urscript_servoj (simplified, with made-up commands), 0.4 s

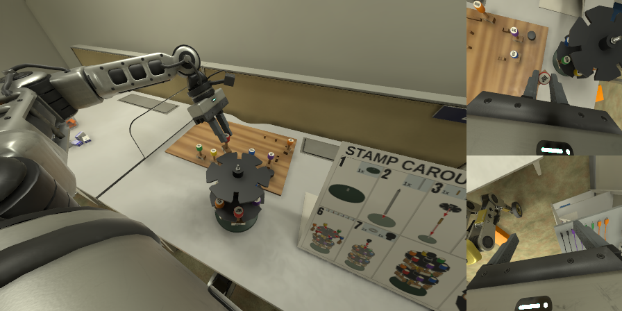R joints 105 33 65 109 72 101 34, 57 -571 282, 0 0 -100, 0 -100 0, 110. L joints 83 72 -78 106 -68 78 -53, 417 259 194, 4 -48 -88, -100 -8 -1, 22. Torso joints 354. Base. Head 31 45. Camera 110 43 480, 61 37 -70, 52 -85 0
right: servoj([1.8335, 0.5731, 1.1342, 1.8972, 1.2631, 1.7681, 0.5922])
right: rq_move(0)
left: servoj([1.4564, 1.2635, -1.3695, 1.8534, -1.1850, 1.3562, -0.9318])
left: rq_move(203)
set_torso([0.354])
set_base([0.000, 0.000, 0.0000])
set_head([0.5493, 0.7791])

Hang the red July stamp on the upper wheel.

right: servoj([1.8330, 0.5727, 1.1347, 1.8969, 1.2634, 1.7680, 0.5930])
left: servoj([1.4550, 1.3951, -1.3128, 2.0166, -1.0650, 1.5005, -1.1414])
left: rq_move(252)
set_base([0.000, 0.000, 0.0001])
set_head([0.5473, 0.7791])
